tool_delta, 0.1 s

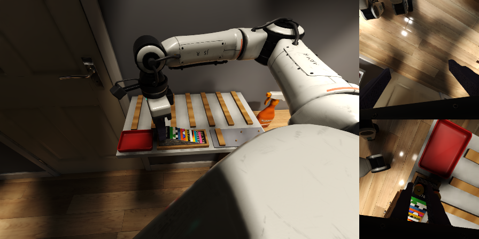R -63 377 304, 0 100 0, -33 0 94, 28. L -404 203 16, 0 100 0, -76 0 -65, 128. Base. Head -40 46. Camera 457, 0 72 70, 100 0 0

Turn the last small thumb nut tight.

R500500501500500450500
